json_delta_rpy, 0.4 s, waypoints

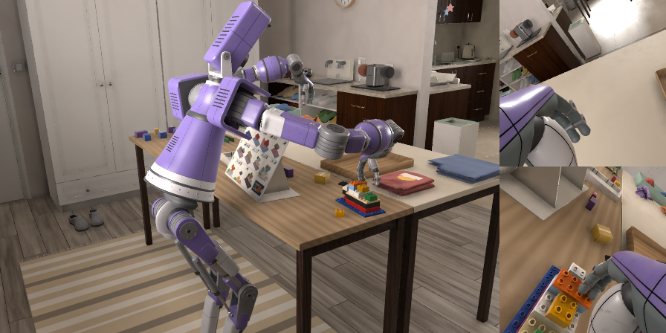R 515 -327 914, 0 -8 -100, 13 99 -8, 73, tips 15 1 124, 24 90 125, 7 90 124, -10 41 66. L 700 290 1114, 0 0 -100, -91 -41 0, 43, tips 15 -17 124, 24 -75 125, 6 -75 125, -10 -40 66. Base. Camera -703 -1502 1498, 49 82 -30, 86 -52 -3

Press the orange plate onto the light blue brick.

{"right": {"position": {"x": -2.2, "y": -4.4, "z": 3.3}, "rotation": {"roll": -2.2, "pitch": 1.3, "yaw": 0.0}, "grip": 0.82, "index": {"index_x": 0.3, "index_y": 4.5, "index_z": 0.2}, "middle": {"middle_x": -1.0, "middle_y": 4.0, "middle_z": 2.0}, "ring": {"ring_x": 0.0, "ring_y": -0.6, "ring_z": -0.5}}, "left": {"position": {"x": 2.2, "y": -0.8, "z": -0.1}, "rotation": {"roll": 0.3, "pitch": -0.4, "yaw": -0.3}, "thumb": {"thumb_x": 0.0, "thumb_y": -0.1, "thumb_z": 0.0}, "index": {"index_x": 0.0, "index_y": -0.8, "index_z": 0.0}, "middle": {"middle_x": 0.0, "middle_y": -0.7, "middle_z": 0.0}, "ring": {"ring_x": 0.0, "ring_y": -0.1, "ring_z": -1.1}}, "base": {"forward": 0.3, "left": -0.1, "turn_left": 0.0}}
